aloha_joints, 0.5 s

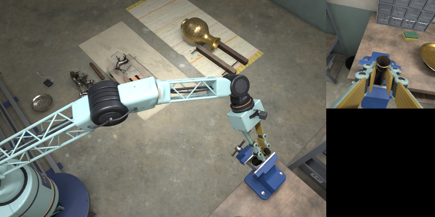R joints 27 59 45 133 -63 -100, 954 -714 1056, -3 -71 -70, -100 1 3, 22. Torso joints 35. Base. Camera 406 -697 2051, 33 38 -87, 74 -67 -1
[0.469, 1.027, 0.784, 2.326, -1.098, -1.743, 0.13, 0.035, 0.000, 0.000, 0.000]

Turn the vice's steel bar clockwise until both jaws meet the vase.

[0.455, 1.017, 0.801, 2.334, -1.111, -1.727, 0.33, 0.035, 0.000, 0.000, 0.000]
